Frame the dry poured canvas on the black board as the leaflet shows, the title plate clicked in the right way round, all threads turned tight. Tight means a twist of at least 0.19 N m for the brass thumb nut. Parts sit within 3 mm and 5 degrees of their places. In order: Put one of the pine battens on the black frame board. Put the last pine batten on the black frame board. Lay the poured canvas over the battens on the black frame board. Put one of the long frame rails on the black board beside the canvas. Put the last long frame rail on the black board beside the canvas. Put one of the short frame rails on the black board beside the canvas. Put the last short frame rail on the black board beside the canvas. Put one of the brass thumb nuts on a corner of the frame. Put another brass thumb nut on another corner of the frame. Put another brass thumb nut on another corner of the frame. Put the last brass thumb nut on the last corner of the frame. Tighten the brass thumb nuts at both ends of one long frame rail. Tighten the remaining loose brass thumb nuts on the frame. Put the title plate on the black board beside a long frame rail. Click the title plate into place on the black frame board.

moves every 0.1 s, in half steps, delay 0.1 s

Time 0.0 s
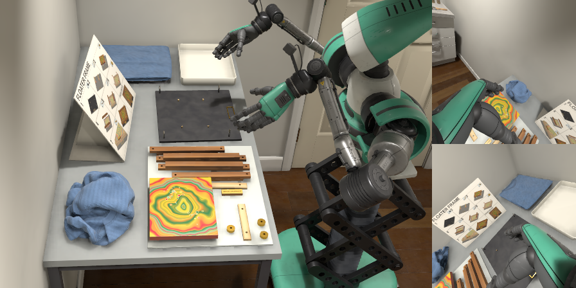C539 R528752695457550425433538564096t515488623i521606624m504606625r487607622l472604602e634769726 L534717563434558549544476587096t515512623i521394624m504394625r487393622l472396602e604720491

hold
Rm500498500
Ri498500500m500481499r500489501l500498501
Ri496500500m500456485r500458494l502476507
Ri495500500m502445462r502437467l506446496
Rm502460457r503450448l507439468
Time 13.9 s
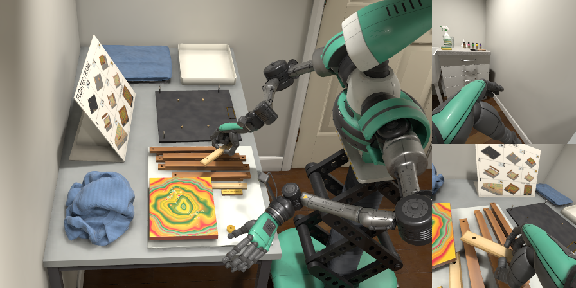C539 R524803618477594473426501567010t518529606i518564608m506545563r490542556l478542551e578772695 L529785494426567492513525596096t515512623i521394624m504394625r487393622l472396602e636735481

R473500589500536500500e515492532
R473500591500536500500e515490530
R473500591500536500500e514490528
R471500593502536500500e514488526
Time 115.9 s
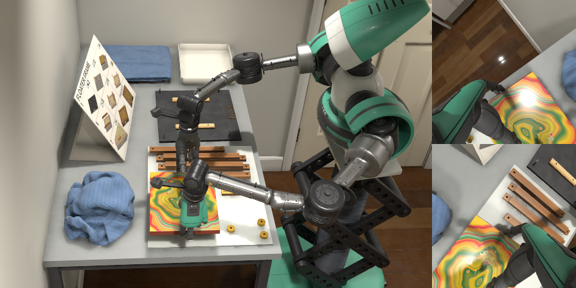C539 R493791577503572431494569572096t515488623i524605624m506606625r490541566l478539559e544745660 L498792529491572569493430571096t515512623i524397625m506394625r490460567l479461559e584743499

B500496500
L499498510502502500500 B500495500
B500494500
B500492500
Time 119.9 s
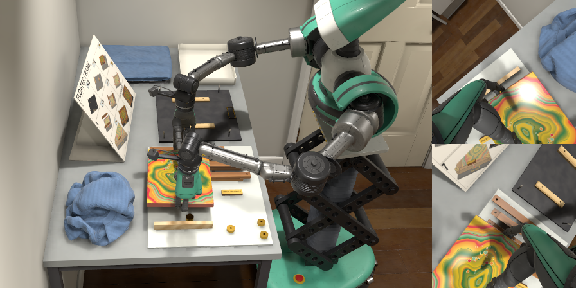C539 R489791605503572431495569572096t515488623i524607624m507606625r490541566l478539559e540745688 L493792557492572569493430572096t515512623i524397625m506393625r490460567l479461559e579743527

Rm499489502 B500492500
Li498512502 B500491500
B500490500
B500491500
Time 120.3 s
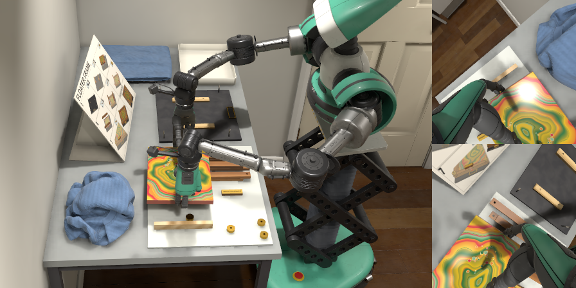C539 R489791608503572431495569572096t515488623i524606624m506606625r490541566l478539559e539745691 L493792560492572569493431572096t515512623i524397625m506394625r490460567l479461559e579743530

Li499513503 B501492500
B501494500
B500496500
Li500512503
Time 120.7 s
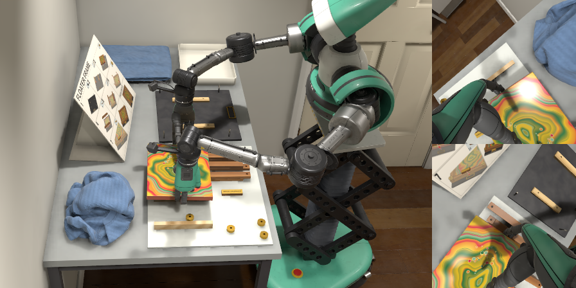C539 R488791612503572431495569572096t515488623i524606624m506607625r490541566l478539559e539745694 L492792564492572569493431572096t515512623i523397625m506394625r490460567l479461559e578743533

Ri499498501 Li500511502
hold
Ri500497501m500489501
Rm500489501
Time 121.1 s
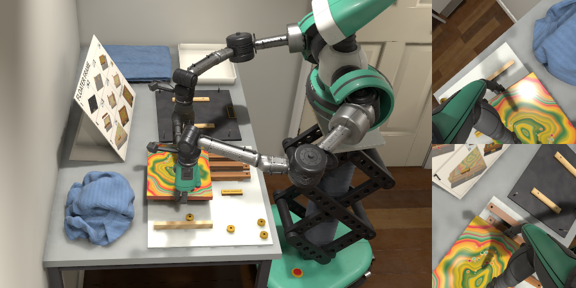C539 R488791612503572431495569572096t515488623i523606624m506606626r490541566l478539559e539745695 L492792564492572569493431572096t515512623i524397625m506394625r490460567l479461559e578743534

hold
Lm500500501
Ri500499500
Rm500491501
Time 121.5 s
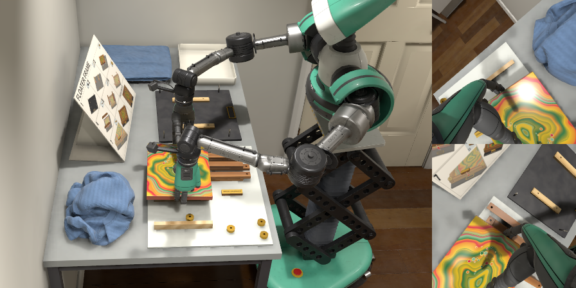C539 R488791612503572431495569572096t515488623i523604625m506605625r490541566l478539559e539745695 L492792564492572569493431572096t515512623i524397625m506393626r490460567l479461559e578743534

Ri501500500 Li499512503m500501500
Ri500501500
Rm500492501
hold
Lm500501500
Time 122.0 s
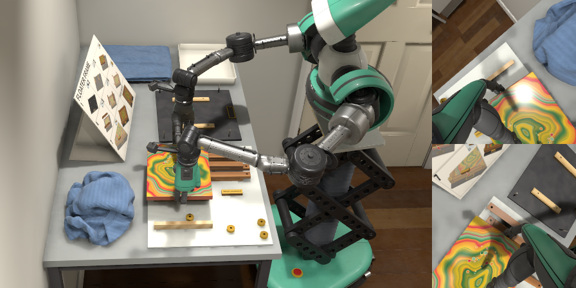C539 R488791612503572431495569572096t515488623i524606624m506606625r490541566l478539559e539745695 L492792564492572569493431572096t515512623i524397625m506393625r490460567l479461559e578743534

hold
hold
Ri501499500m500491502 Lm500501500
hold
Rm500491502
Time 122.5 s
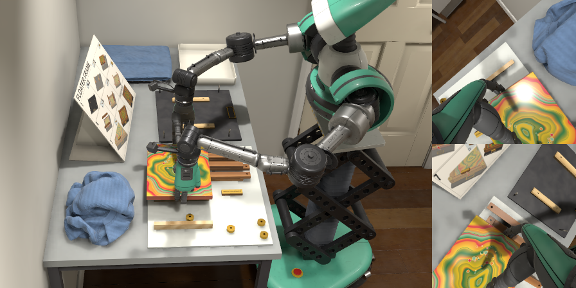C539 R488791612503572431495569572096t515488623i524607624m506607625r490541566l478539559e539745695 L492792564492572569493431572096t515512623i524397625m506394625r490460567l479461559e578743534

R503498495i500498501 L502498512
R504498514 L502498530
R505498538 L506496552
R509498561 L507496576504500499500
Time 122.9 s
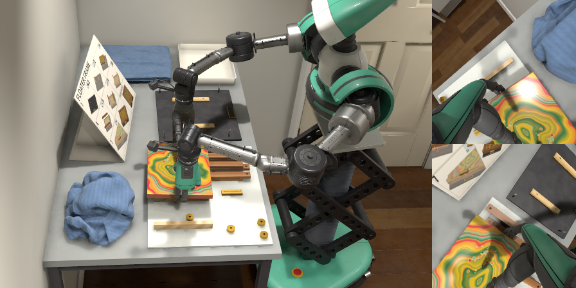C539 R488791615503572431494569572096t515488623i524607624m506608625r490541566l478539559e539746697 L492792567492572569493430572096t515512623i523397625m506394625r490460567l479461559e578743534

R509500575i500497501 L509496590
R508500580m500489501 L510498596
R510500579498498498500 L510498596
R510498579i499497501e519500574 L510498596504500499500
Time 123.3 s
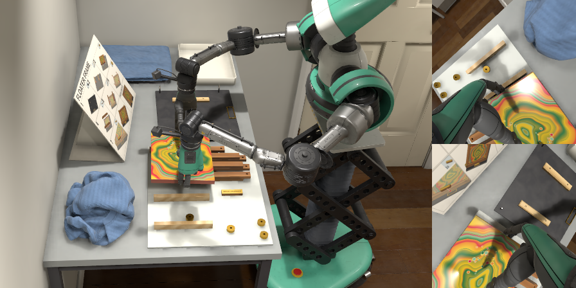C539 R489791632503572431495570572096t515488623i524606624m506607625r490541566l478539559e541748712 L494792584492572569492430571096t515512623i523397625m506394625r490460567l479461559e575745537

R510500579e523496573 L510498598e474502528
R510500581496496499500 L510496598
R510500581 L512496597504500499500
R508500580 L512498597
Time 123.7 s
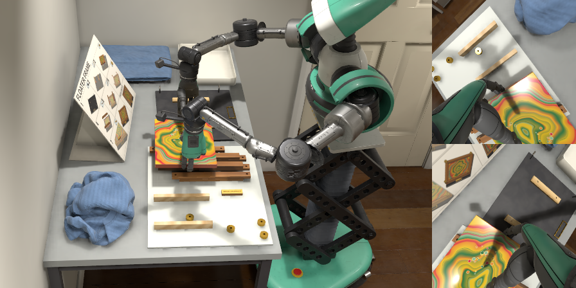C539 R491792649504572431494569572096t515488623i524606624m506606625r490541566l478539559e545748728 L495791601491572569492430571096t515512623i524397625m506394625r490460567l479461559e570745543

R508500580498498500500 L510498596
R510500579 L510496596
R510500579498498498500i500497501 L512496597504500499500
R510500579m500490502 L512496597e473500550
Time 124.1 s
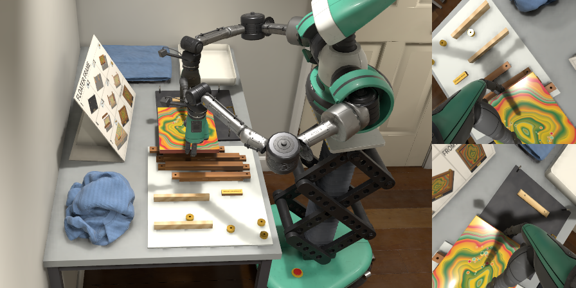C539 R492792670505572431493569572096t515488623i524606624m506606625r490541566l478539559e553747741 L497791622491572569491430571096t515512623i523397625m506394625r490460567l479461559e564747551

R508498580 L510496596e473498552
R510500579 L510496596504500501500e476500556
R510500579498498500500 L512498595e478502560
R508498580 L510498596504500499500e479500564
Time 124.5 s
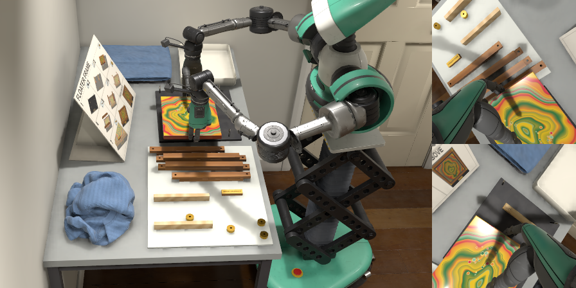C539 R494792689505572431493569572096t515488623i524606624m506607625r490541566l478539559e562745751 L499791641491572569490430571096t515512623i523397625m506394625r490460567l479461559e558747563

R508500580498498498500 L512498595
R508506580 L512502595
R509512575 L509508592504500501500
R508528557498498500500 L509526574m501501500
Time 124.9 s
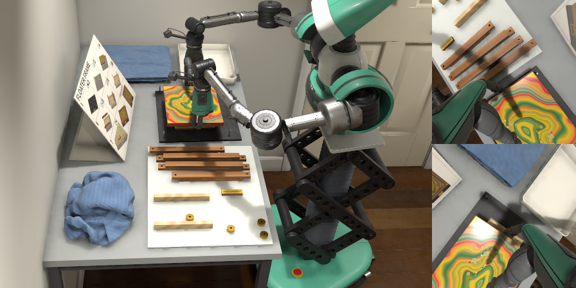C539 R495793707506572431493569572096t515488623i524606624m506607625r490541566l478539559e570742759 L501791660491572569490430571096t515512623i523397625m506394625r490460567l479461559e554747577

R505542534e516496510 L508540551
R502546512 L502542530
R500536498i500496501 L502536516504500499500
R503522492 L501522510
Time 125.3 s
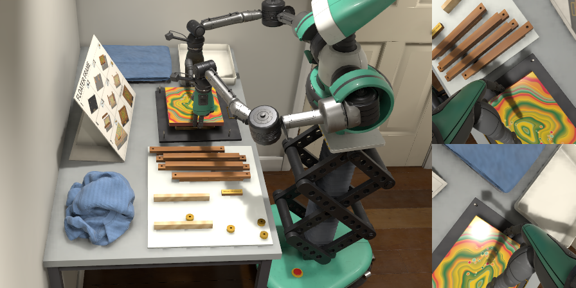C539 R496801715507573432493569572096t515488623i524606624m506607625r490541566l478539559e574742761 L502799668491572569490430571096t515512623i523397625m507394625r490460567l479461559e554750586

Ri500495501 L501506508504500501500m499500501
R501498492496498501500
R501498490i499494502 L503498508
Ri499493502m499489501 Lm500501500
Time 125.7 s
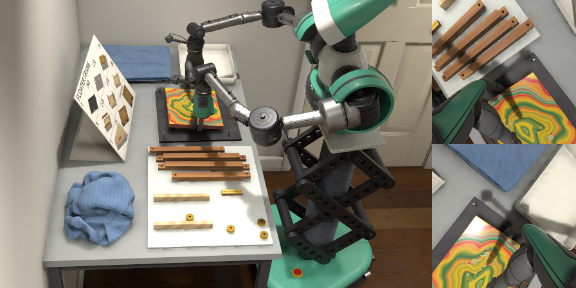C539 R496804715507573432492569572096t515488623i524605624m506607625r490541566l478539559e574742761 L502801668490572569489430571096t515512623i523397625m506393626r490460567l479461559e554751586

Ri499491502
Ri499490502 Lm500502500
Ri500490502
Ri500489503m500491501
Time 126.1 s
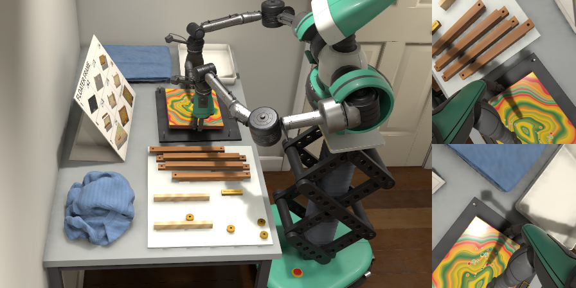C539 R496804715507573432492569572096t515488623i523603624m506605625r490541566l478539559e574742761 L502802668490572569489430571096t515512623i523396625m506393625r490460567l479461559e554751586

Ri500487503m501492501
Ri499488503
Ri499489502m500494501
hold
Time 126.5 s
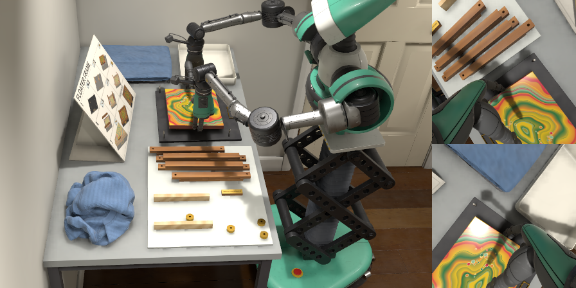C539 R496804715507573432492568572096t515488623i524602625m506603625r490541566l478539559e574742761 L502802668490572569489430571096t515512623i523396625m506393625r490460567l479461559e554751586

Ri499490502m500495501
Rm500496501 Lm500503500
Ri500489502
Rm500496501
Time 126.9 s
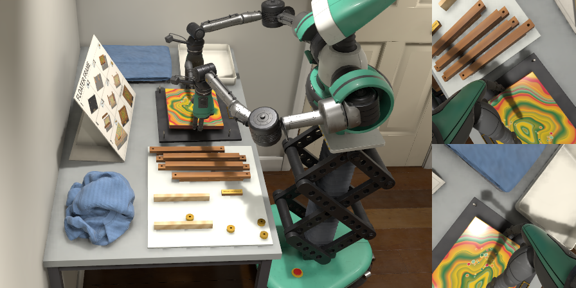C539 R496804715507573432492569572096t515488623i523602625m506604625r490541566l478539559e574742761 L502802668490572569489430571096t515512623i523396625m506393625r490460567l479461559e554751586

Rm501496501 Li500512503
Ri499489503m501497501
Ri499488503m500497501 Lm499503500
Ri499489503m500497501
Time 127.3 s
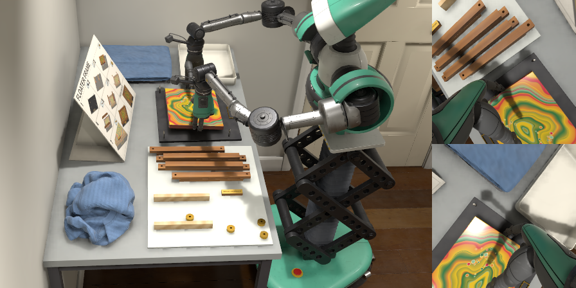C539 R496804715507573432492569572096t515488623i524603625m507605626r490541566l478539559e574742761 L502802668490572569489430571096t515512623i524396625m507393625r490460567l479461559e554751586

Rm500497501
Lm500503501
hold
Li499513503
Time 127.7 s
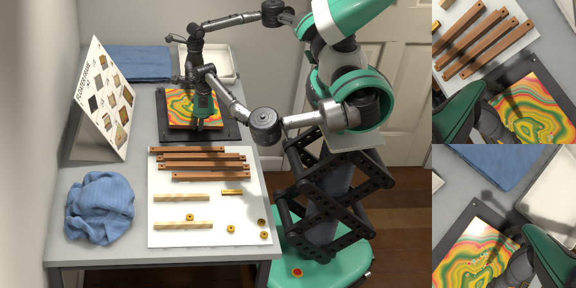C539 R496804715507573432492569572096t515488623i524603625m507606626r490541566l478539559e574742761 L502802668490572569489430571096t515512623i524396625m506393625r490460567l479461559e554751586

Rm500497500
Lm500503501
hold
Rm499497500
Ri498488502
hold
Ri499488503
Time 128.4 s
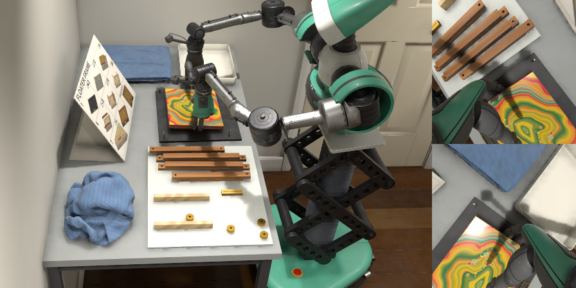C539 R495804715507573432492569572096t515488623i523603625m506606625r490541566l478539559e574742761 L502802668490572569489430571096t515512623i524396625m506394625r490460567l479461559e554751586

hold
hold
Rm501497501
hold
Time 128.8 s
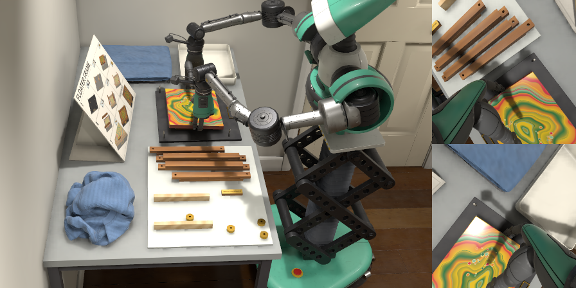C539 R495804715507573432492569572096t515488623i523604625m506606625r490541566l478539559e574742761 L502802668490572569489430571096t515512623i524396625m506394625r490460567l479461559e554751586

R503498490498500500500 L501500508506502499500
R502494488500500500500 L501502506508502501500
R502494488500500500500 L501502506508500501500
hold
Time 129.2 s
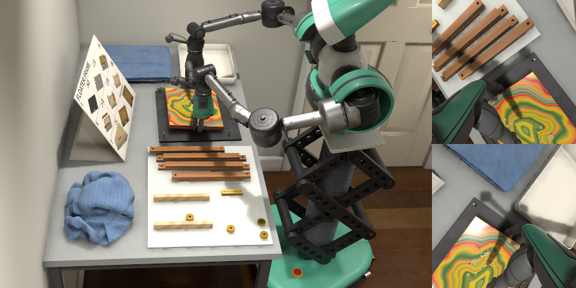C539 R496803715506574433493567573096t515488623i523604625m506607625r490541566l478539559e574742761 L502802668491570570489429570096t515512623i524396625m506394625r490460567l479461559e555751585

L499498508506502501500
hold
L501496510
Rm500496501 Lm501503501
hold
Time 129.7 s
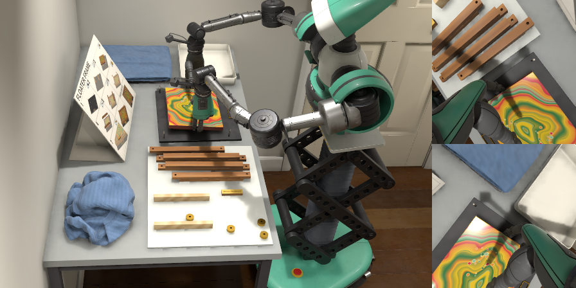C539 R496803715506574433493567574096t515488623i523604625m506607625r490541566l478539559e574742761 L502802668491570571489428569096t515512623i524396625m506394625r490460567l479461559e555752585

Ri500487503
hold
Lm500503500
hold
Rm500496500
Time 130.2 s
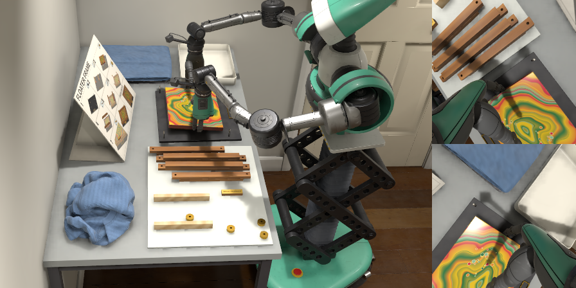C539 R496803715506574433493567574096t515488623i524604625m507606626r490541566l478539559e574742761 L502802668491570571489428569096t515512623i524396625m507394625r490460567l479461559e555752585

hold
hold
Ri499488502
hold
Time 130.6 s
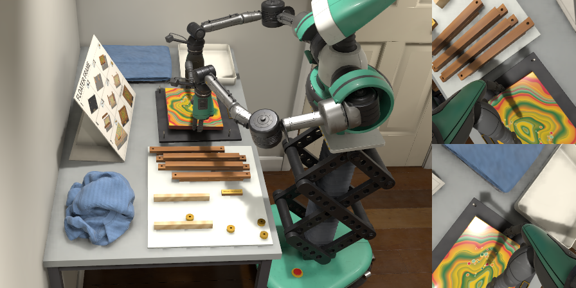C539 R496803715506574433493567574096t515488623i524603625m507606625r490541566l478539559e574742761 L502802668491570571489428569096t515512623i524396625m507394625r490460567l479461559e555752585

Ri498488503m500497501 Lm499502501
hold
Rm499497501
hold
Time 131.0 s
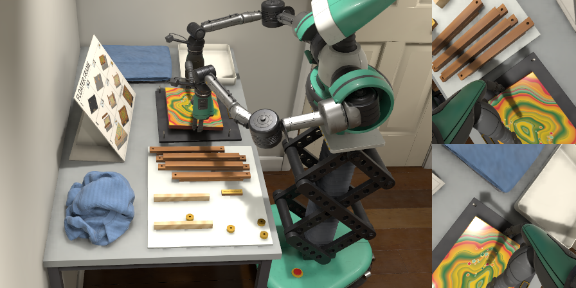C539 R496803715506574433493567574096t515488623i523604625m507606625r490541566l478539559e574742761 L502802668491570571489428569096t515512623i524396625m506394625r490460567l479461559e555752585

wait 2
Lm500503500
Rm501497500
Ri500487502
Ri500487503
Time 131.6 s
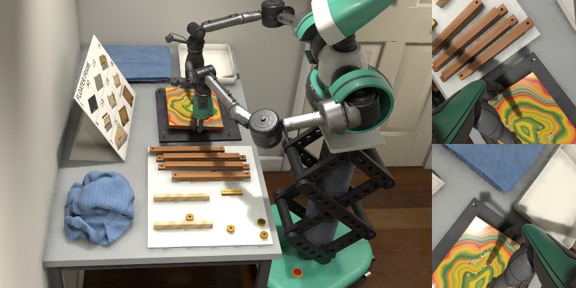C539 R496803715506574433493567574096t515488623i523604625m506607625r490541566l478539559e574742761 L502802668491570571489428569096t515512623i524396625m506394625r490460567l479461559e555752585

Rm500497501 Lm501502501
hold
hold
Rm500496501
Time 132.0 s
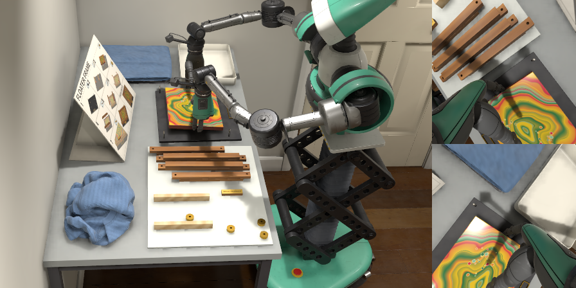C539 R496803715506574433493567574096t515488623i524604625m506607625r490541566l478539559e574742761 L502802668491570571489428569096t515512623i524396625m506394625r490460567l479461559e555752585

hold
hold
R503498490498498498500 L501498510504500499500m500503500
R501500490 L501500510
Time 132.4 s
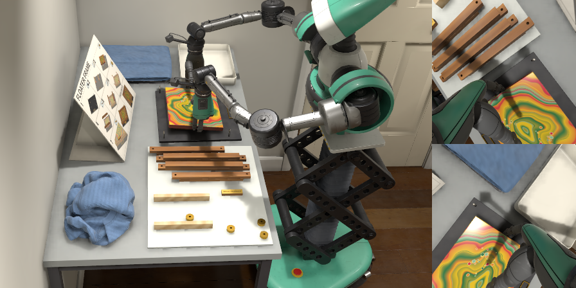C539 R496803715506574433493567574096t515488623i524604625m506606625r490541566l478539559e574742761 L502802668491570571489428569096t515512623i524396625m507393625r490460567l479461559e555752585

R501502490498498498500 L501502510506500499500
R501506490 L501506510
R501510490496498499500 L501508510
R503512490 L501508510
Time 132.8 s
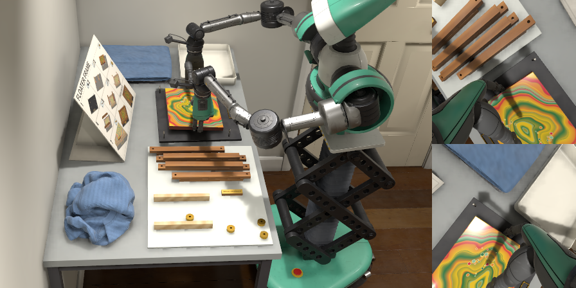C539 R495804715507575434493566575096t515488623i524604625m506606625r490541566l478539559e573742761 L502803668491569571488428568096t515512623i524396625m507394625r490460567l479461559e555752585

R503510490 L501508510
R503510490 L503508510i498512503
R502508488 L503508510
hold
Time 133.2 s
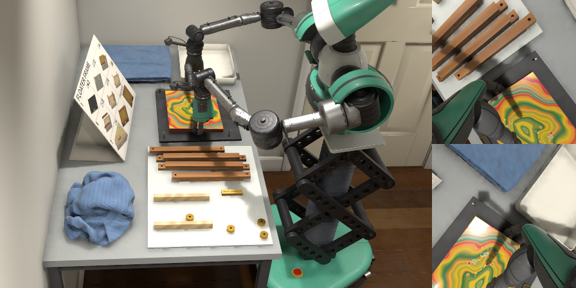C539 R495806715508575434493567574096t515488623i524604625m506606625r490541566l478539559e573743760 L502805668491569571488428569096t515512623i524396625m507394625r490460567l479461559e555753585

R503502490m500497500 Li499513503m500503501
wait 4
Li500512503
hold
hold
Ri499488503
hold
hold
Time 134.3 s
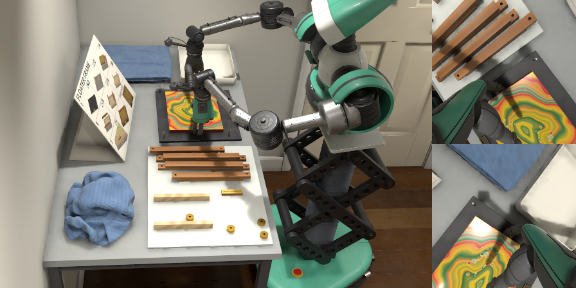C539 R496807715508575434493567574096t515488623i524604625m506606625r490541566l478539559e573743760 L502806668491570571488428569096t515512623i524396625m506394625r490460567l479461559e555754585

Rm500497501
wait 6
Rm499496501
Lm500502501
hold
Ri499487503m500496501
Lm500503501
hold
Li499513503
hold
hold
hold
Rm501497501 Lm500503500
hold
hold
hold
L499498510504502499500
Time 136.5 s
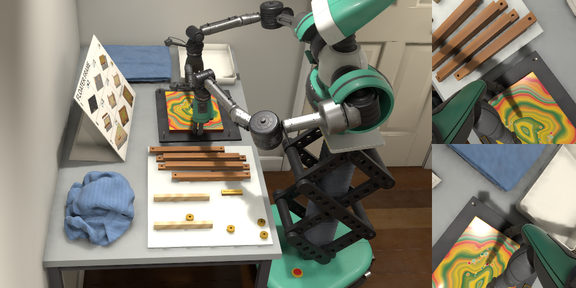C539 R496807715508575434493566574096t515488623i523604625m507606626r490541566l478539559e573743760 L502806668491570571488428569096t515512623i524396625m506394625r490460567l479461559e555754585

R500502488498500498500 L499500510506502499500
R500504488497500496500m500497500 L499502508506502499500
R500504488497500496500 L499504508506502497500
R500504488 L497502508
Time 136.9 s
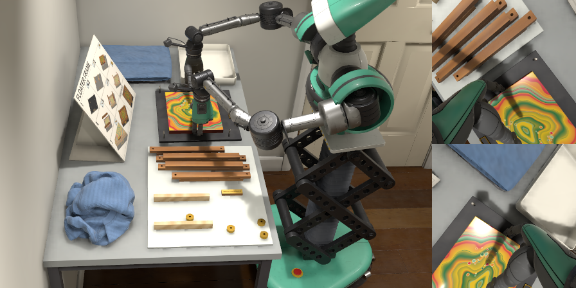C539 R495807715508575434495566575096t515488623i523603625m507606625r490541566l478539559e572744760 L501807667492569572488428568096t515512623i524396625m506394625r490460567l479461559e555754586

L499500508506502499500
R502502488496498499500
hold
Rm500498501
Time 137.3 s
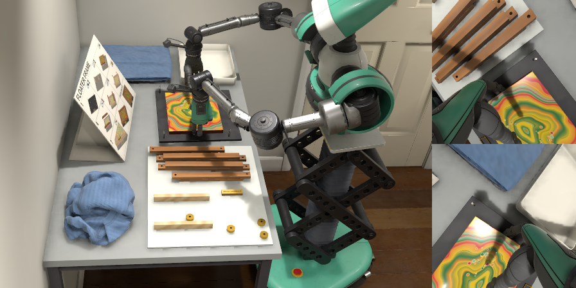C539 R495807715509575435496566575096t515488623i523603625m506606625r490541566l478539559e571744759 L501807667494569572487428568096t515512623i523396625m506394625r490460567l479461559e556754586

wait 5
Rm500499501
hold
hold
hold
hold
Lm501502501
hold
hold
hold
L499498510
hold
hold
Rm499499500
Lm500501501
hold
R503502490 Lm500501500
hold
hold
R501502494m500500501 L503498506
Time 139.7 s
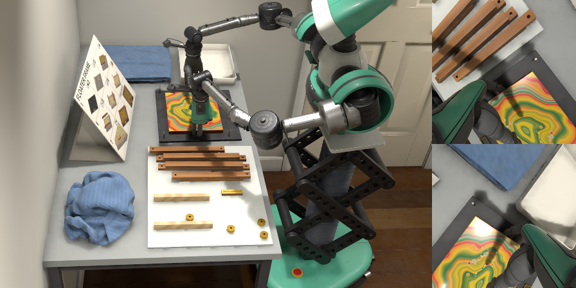C539 R495807715509575435495566575096t515488623i523604625m506606625r490541566l478539559e571744759 L501807667494569572487428568096t515512623i524396625m506394625r490460567l479461559e555754586

R502502500 L502498500e500498488
R501502506i500488502 L501498494e502498484
R499500510 L503498490e503500481
R498498514m500503499 L504494487m500499500
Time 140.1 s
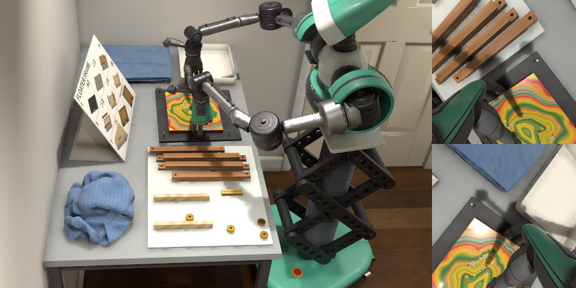C539 R495807716509575434495566575096t515488623i523598626m506603626r490541566l478539559e571744759 L502807666494568573487427567096t515512623i523401626m506395626r490460567l479461559e555754584

R500494514i500494502m500503499 L502492486i500506501
R499494510i500495502m500503499 L501494490
Ri500508499m500501500 Li501494499
Ri500513497 Li501488498
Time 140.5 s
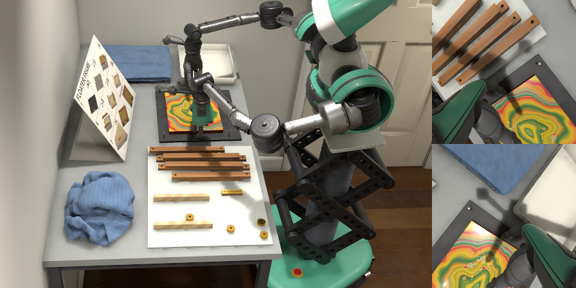C539 R495806719509574433495567574096t515488623i523591628m506607625r490541566l478539559e572743760 L502806664494568573487426567096t515512623i523408627m506394626r490460567l479461559e556754581

Ri500513496m500499500 Li501488497
Li500493498
hold
hold
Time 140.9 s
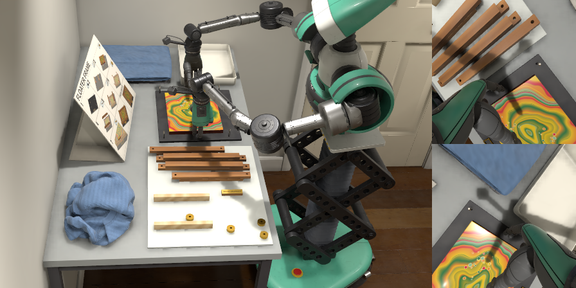C539 R495806719509574433495567574096t515488623i523605624m506606625r490541566l478539559e572743760 L502806664494568574487426567096t515512623i524395625m506394626r490460567l479461559e556754581

hold
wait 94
R499470496 L499476482498500502500
R499440490501498504500 L496454462495500505500
R497430466506488511500 L490452435487502508500
